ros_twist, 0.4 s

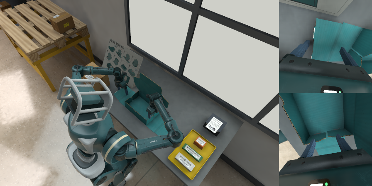R 445 -128 85, 1 1 -100, 100 -1 1, 68. L 460 237 26, -1 -23 -97, -2 -97 23, 102. Base. Camera -118 -547 1234, 43 43 -79, 70 -71 -1

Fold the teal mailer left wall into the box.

right_twist: {linear: {x: 0.000, y: -0.001, z: 0.000}, angular: {x: 0.00, y: 0.00, z: 0.00}}
right_gripper: {position: 0.068}
left_twist: {linear: {x: -0.001, y: -0.026, z: 0.097}, angular: {x: -0.33, y: 0.01, z: 0.00}}
left_gripper: {position: 0.100}
cmd_vel: {linear: {x: 0.000, y: 0.000}, angular: {z: 0.000}}
